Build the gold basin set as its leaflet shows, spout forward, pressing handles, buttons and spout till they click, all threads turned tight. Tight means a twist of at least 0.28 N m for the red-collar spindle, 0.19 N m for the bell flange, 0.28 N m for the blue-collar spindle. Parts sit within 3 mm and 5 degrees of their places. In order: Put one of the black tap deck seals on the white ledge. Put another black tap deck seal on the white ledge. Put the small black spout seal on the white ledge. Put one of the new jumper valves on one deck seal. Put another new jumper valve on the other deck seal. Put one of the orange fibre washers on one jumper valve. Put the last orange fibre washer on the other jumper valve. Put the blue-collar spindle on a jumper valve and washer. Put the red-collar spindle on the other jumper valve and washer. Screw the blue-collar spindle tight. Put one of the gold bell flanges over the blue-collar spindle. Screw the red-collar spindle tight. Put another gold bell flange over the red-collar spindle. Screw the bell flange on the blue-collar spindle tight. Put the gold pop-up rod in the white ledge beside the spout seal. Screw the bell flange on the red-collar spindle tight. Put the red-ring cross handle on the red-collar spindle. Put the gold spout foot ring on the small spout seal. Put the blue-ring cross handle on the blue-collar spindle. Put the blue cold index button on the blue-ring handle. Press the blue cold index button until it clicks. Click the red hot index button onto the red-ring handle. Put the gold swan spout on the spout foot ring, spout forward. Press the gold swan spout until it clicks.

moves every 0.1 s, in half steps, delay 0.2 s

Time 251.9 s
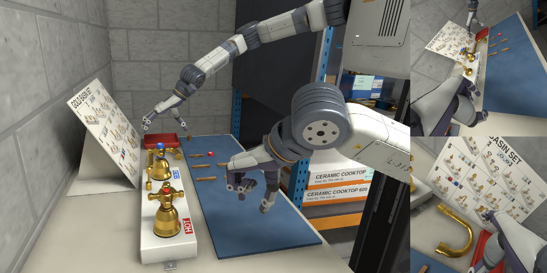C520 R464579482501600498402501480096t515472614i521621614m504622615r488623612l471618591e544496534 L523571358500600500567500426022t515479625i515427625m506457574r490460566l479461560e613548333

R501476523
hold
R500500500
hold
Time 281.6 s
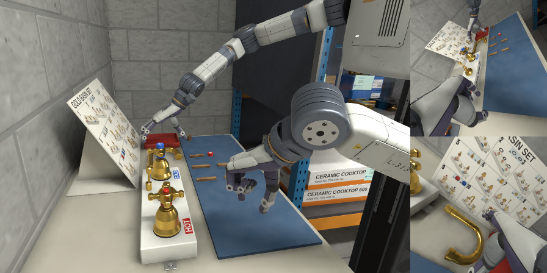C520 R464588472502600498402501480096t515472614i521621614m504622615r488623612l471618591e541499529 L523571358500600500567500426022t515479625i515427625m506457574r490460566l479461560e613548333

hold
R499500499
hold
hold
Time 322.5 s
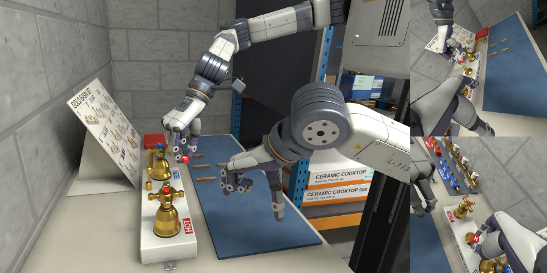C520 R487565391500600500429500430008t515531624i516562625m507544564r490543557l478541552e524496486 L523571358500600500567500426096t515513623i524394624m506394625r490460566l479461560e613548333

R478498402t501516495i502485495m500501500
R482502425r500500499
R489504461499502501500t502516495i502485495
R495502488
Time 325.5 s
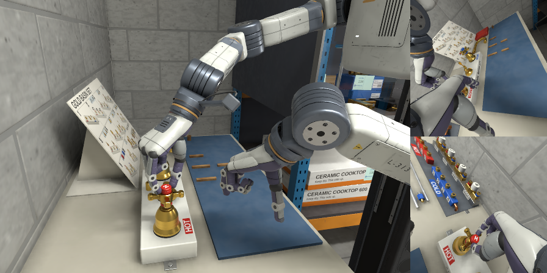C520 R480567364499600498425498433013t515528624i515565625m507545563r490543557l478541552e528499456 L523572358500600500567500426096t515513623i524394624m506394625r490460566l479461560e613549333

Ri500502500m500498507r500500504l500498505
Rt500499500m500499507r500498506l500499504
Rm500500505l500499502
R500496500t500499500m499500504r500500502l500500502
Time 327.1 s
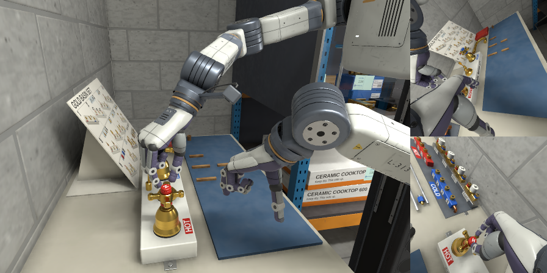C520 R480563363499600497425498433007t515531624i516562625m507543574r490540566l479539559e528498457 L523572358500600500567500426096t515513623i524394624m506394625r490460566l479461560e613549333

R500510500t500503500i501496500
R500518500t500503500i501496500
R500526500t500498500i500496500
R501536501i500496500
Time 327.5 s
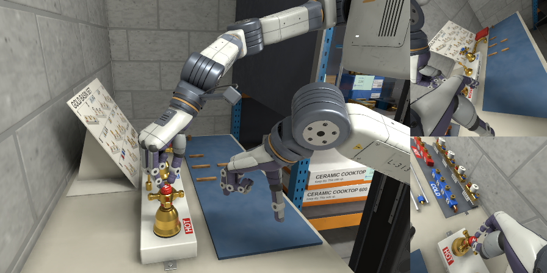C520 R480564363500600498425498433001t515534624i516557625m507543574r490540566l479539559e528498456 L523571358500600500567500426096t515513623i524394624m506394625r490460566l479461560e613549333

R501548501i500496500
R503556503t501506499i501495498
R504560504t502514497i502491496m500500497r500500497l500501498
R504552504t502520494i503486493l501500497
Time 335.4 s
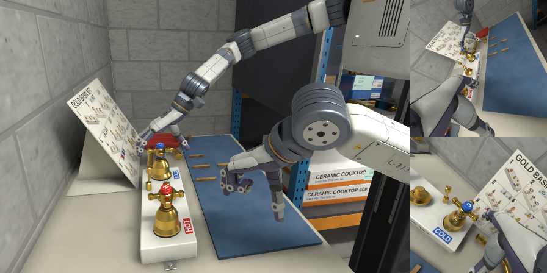C520 R468583440501600498405501470096t515473614i521621615m504622615r488623611l471619591e533504512 L523572358500600500567500426096t515513623i524394624m506394625r490460566l479461560e613549333

R485536607501510499500e523500540
R487528590500508500500e519500530
R491522564e511496521
R496510531500502500500e505498510
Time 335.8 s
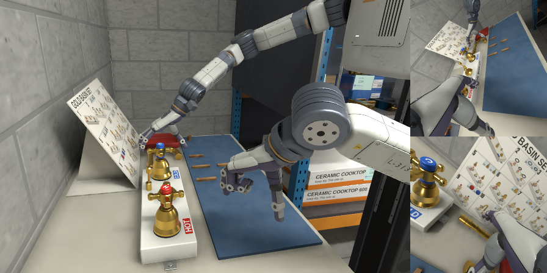C520 R464591464502600498402501479096t515473614i521621615m504622615r488623611l471619591e539504523 L523572358500600500567500426096t515513623i524394624m506394625r490460566l479461560e613549333

Re501500501
hold
hold
hold
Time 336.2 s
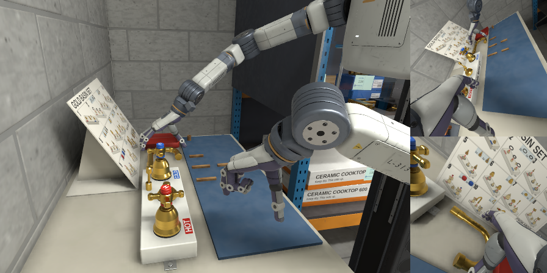C520 R464592468502600498402501480096t515473614i521621615m504622615r488623611l471619591e540504524 L523571358500600500567500426096t515513623i524394624m506394625r490460566l479461560e613549333

hold
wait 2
R500516500
R500532500
R500536500
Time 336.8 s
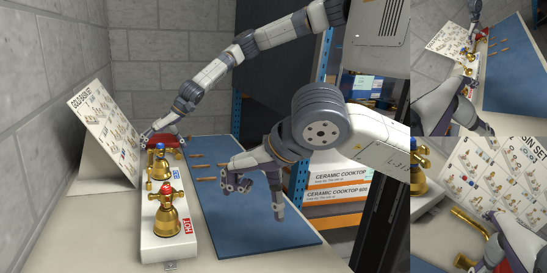C520 R464592468502600498402501480096t515473614i521621615m504622615r488623611l471619591e540504524 L523572358500600500567500426096t515513623i524394624m506394625r490460566l479461560e613548333

R497528500t500502502i500495504m500495504r500495504l501497503
R499518501t500505504
R500512500t500505503i500494504m500495504r500495504l501496504
R500506500i500493504m500495504r500494504l500495504
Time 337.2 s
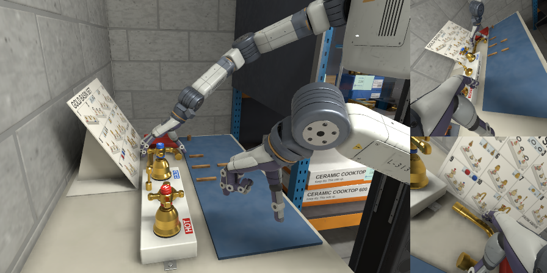C520 R463599468502600498402501480096t515474615i521619616m504620617r488620613l471617592e540507522 L523572358500600500567500426096t515513623i524394624m506394625r490460566l479461560e613548333

Ri500494504m500494504r500494503l500495504
Rt501500500i500495503m500494503r500494503l500495504
Rt500496498i501500500m500493503r500495503l500495504
Rm500494503r500496503
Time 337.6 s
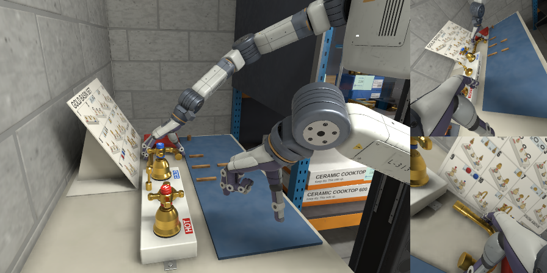C520 R463600468502600498402501480096t515478617i521613621m504613622r488613618l472611597e540508521 L523571358500600500567500426096t515513623i524394624m506394625r490460566l479461560e613548333

Rt500498499i500499500m500499500r500495502l500494504
Rt500513505i500490504m500497500r500495501l500495503
Rt501525508i499484505m500494500r500496501
Rt501533508i499481505m500491501
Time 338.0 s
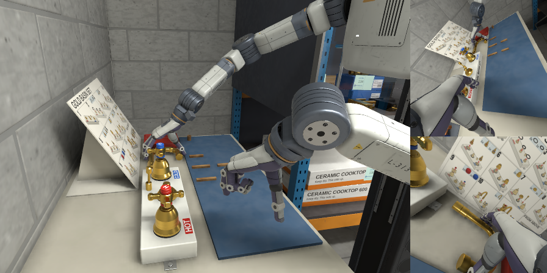C520 R463600468501600498402501479096t515474616i521612621m504609624r488608621l472605602e540509521 L523572358500600500567500426096t515513623i524394624m506394625r490460566l479461560e613548333

Rt500530507i499481505m500491501r500495501
Rt500528506i500480505m501490501r500493502
Rt499528505
Rr501494502
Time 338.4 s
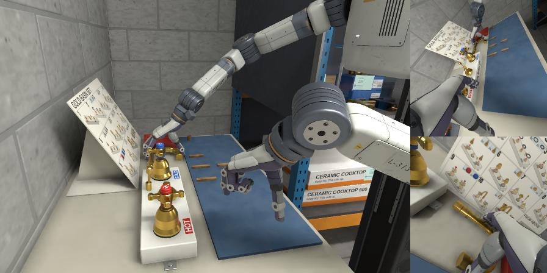C520 R464600468502600498402502479096t516480619i521610622m503609623r487609621l472603603e540508521 L523571358500600500567500426096t515513623i524394624m506394625r490460566l479461560e613548333

hold
Rt498527505r501493502
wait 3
Rt498526505i499479505m500489502r500492502
R499492499
R499462499502500504500
R497430497506498505500t497525504r501492502
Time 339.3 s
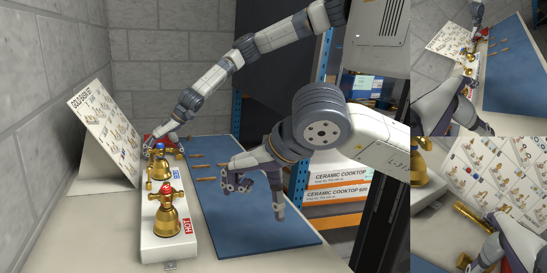C520 R464599468503600498402502479096t515481620i521610622m504609623r488609621l472603603e540508521 L523571358500600500567500426096t515513623i524394624m506394625r490460566l479461560e613548333

R500408494513496509500e497458527
R505408488521492513500e495460520
R508412483525490517500t496523504i500477506m500488502r501491502e494464513
R507414477528488517500e490468505
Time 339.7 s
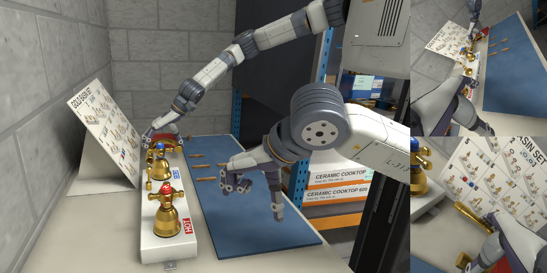C520 R464587468498600504403499478096t516482621i521611622m504610624r488609621l472603603e540501526 L523572358500600500567500426096t515513623i524394624m506394625r490460566l479461560e613549333

R510418471531488517500t495522504e487472496
R512422465531488517500e482474487
R515426457532488518500e479480478
R517428451532488518500e474478472
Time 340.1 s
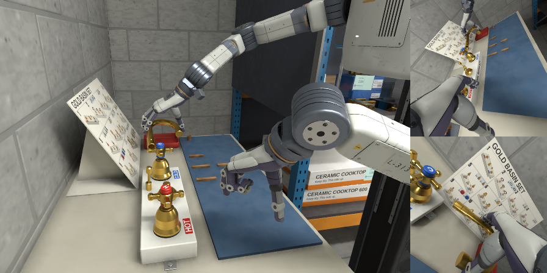C520 R465572465487597520405493471096t516481621i521611622m504610624r488609620l472603603e539497527 L523572358500600500567500426096t515513623i524394624m506394625r490460566l479461560e613549333

R518434444534486519500t495522504
R519436439535486521500
R522444434535486521500
R523450432535486521500
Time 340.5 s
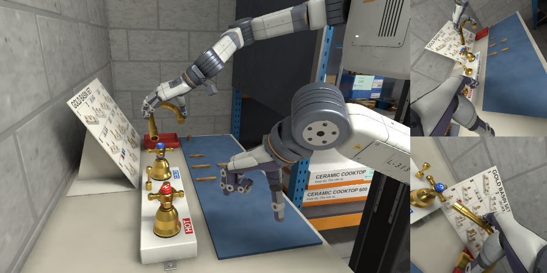C520 R467557456472588538409488460096t515481620i521610622m504609624r488609621l472603603e534493522 L523572358500600500567500426096t515513623i524394624m506394625r490460566l479461560e613549333

R523456429535486521500t494521503e466488427
R526462424535486521500e467488417
R527468419535486521500e471494410
R528478421534488519500e476498406
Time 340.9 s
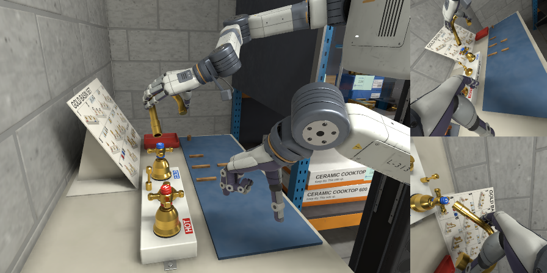C520 R471546444456572554415486449096t515481620i522610622m504609624r488609621l472603603e528491509 L523572358500600500567500426096t515513623i524394624m506394625r490460566l479461560e613549333

R528486418534488519500e482502403
R528494418534486519500t494520503m501488501r501491503e487504400
R528506415534486519500e494510398
R527516419532488521500
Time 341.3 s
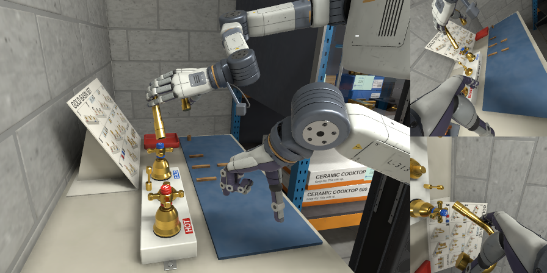C520 R476541428442551563422487439096t515481620i522610622m504609624r488609620l472603603e523490491 L523572358500600500567500426096t515513623i524394624m506394625r490460566l479461560e613548333

R527528422531488520500t494519503r501489503
R524542428529488518500
R521554438528488517500
R516560452526488516500e532562443
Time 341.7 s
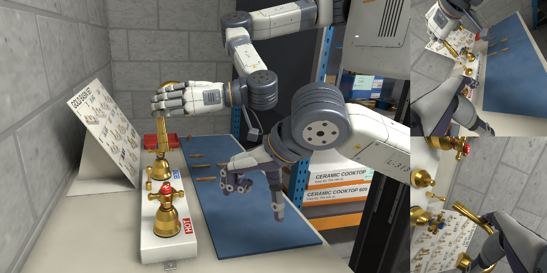C520 R481543412430527567429492430096t515481620i522610622m505609624r488609621l472603603e524494471 L523572358500600500567500426096t515513623i524394624m506394625r490460566l479461560e613549333

R512558468526488516500e532568467
R508546483522492512500e527558484
R504526493513494506500t495519503i499477505r501488503
L500498500
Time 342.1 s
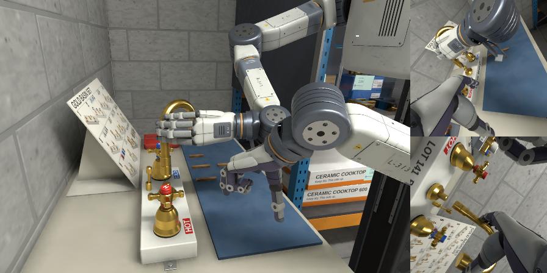C520 R485554401423504564436499423096t515481620i522610622m505609624r488609621l472603603e531507458 L523572358500600500567500426096t515513623i524394624m506394625r490460566l479461560e613549333

hold
hold
hold
hold
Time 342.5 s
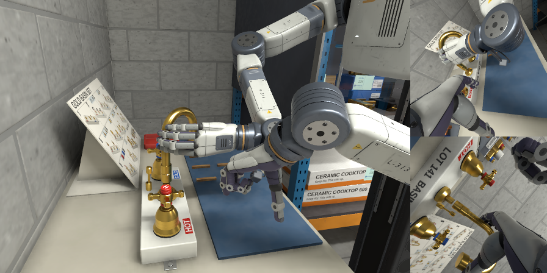C520 R485556401422500562438501422096t515480620i522610622m505609624r489608621l472603603e531508458 L523571358500600500567500426096t515513623i524394624m506394625r490460566l479461560e613549333

hold
R500502497
R500506497501500499500e506512503
R501512496t496519503m499488502r501488503e510522504
R500516500e512524505
R500514500
R500510500
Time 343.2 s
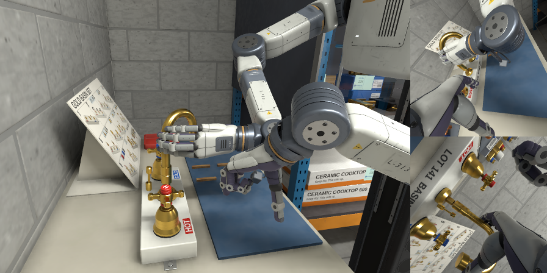C520 R485557400422501562438501422096t516480620i522610622m505609624r489608621l472603603e532510458 L523571358500600500567500426096t515513623i524394624m506394625r490460566l479461560e613548333

hold
hold
R500500500
hold
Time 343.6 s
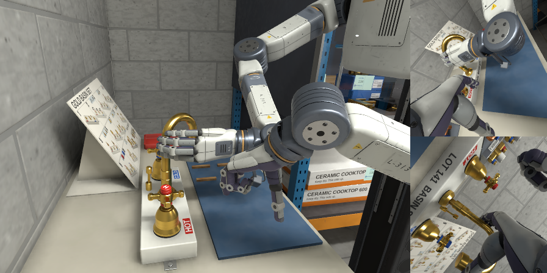C520 R485559400422501562438502422096t516480620i522609622m504609624r488608621l472603603e534513458 L523572358500600500567500426096t515513623i524394624m506394625r490460566l479461560e613548333

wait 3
Rt494520503
R500502500
R500504500
R501510499
R501514499e509518502
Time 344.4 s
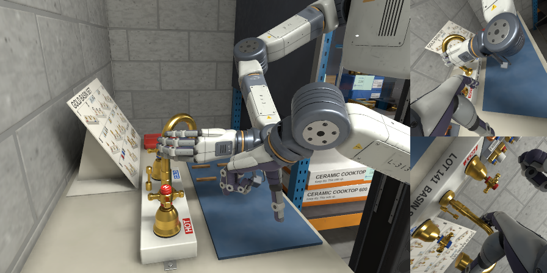C520 R485560401422501562438502422096t516480620i522609622m504609624r488608621l472603603e534513458 L523571358500600500567500426096t515513623i524394624m506394625r490460566l479461560e613548333

R501514499e510522504
R500510500t497515503i499483504m500491501r501492502e509520508
Rt498505502i500495502m500497501r500497501
Rt500499499i500501499m500501499r500501499l500501499
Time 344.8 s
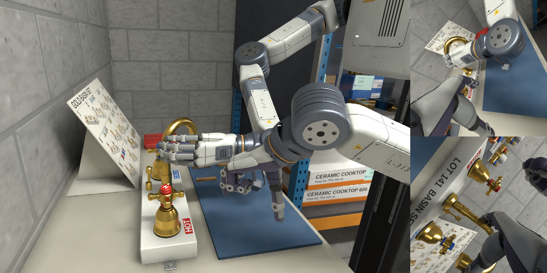C520 R485562400422500562438502422096t516480620i522609622m504608624r488608622l472603603e535516459 L523572358500600500567500426096t515513623i524394624m506394625r490460566l479461560e613549333

Rt500498498i500504498m500504498r500504498l500503498
Rt500497497i500505496m500506496r500506497l500506496
Rt499491493i500514490m500514490r500512492l499514490
Rt501489491i499511492m500512492r500509493l499513490
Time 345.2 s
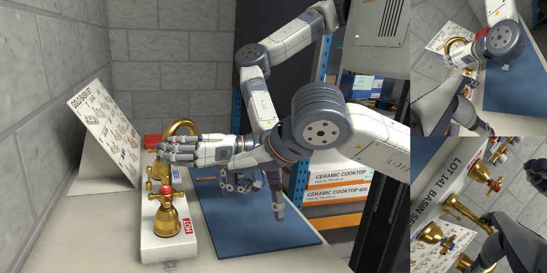C520 R485562400422501562438501422096t517476617i522612620m504612622r488611620l472605601e536517459 L523571358500600500567500426096t515513623i524394624m506394625r490460566l479461560e613549333

Rt498494494i499507495r499509493l499510492
Rt498501499r499505496l500504496
Rt498504503
Rt500503503
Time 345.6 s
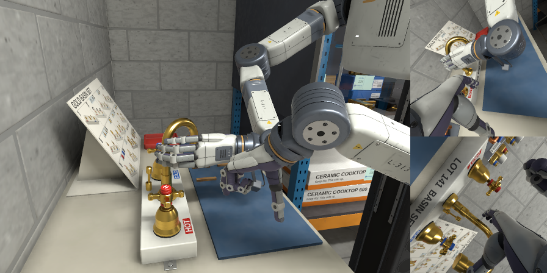C520 R485562400422501562438501422096t516467609i521623613m504624614r488622612l471618592e536517459 L523571358500600500567500426096t515513623i524394624m506394625r490460566l479461560e613549333

hold
hold
hold
hold
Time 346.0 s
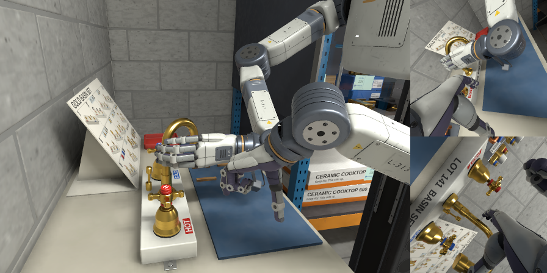C520 R485562400422501562438501422096t515470613i521623613m504624614r487624610l471618591e536517459 L523571358500600500567500426096t515513623i524394624m506394625r490460566l479461560e613549333

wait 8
L501500496t500495501i500503501m500503500
L502500491t500482502i500515501m500513500
L502500486
L503500484t500487500i500511500m500513500
L505500483t500489500i500511500m500512501
L505500480t500487500i500512500m500512500
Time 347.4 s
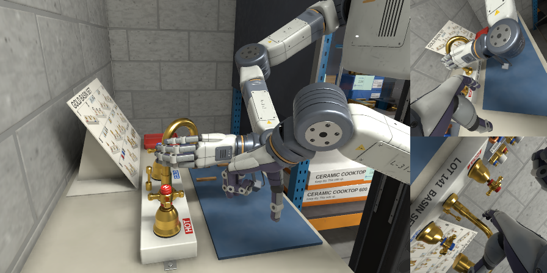C520 R485562400422501562438501422096t515470613i521623613m504624614r487624610l471618591e536517459 L523571356500600500567500426078t515499625i524407626m506405625r490460566l479461560e614548332

L503500479t500492500i500511500m500512500
L504500477t500496500i500505500m500505500
L506500478t500498500i500503500m500505500
L506498478t501488498i500507499m500505499r500500499l500500499
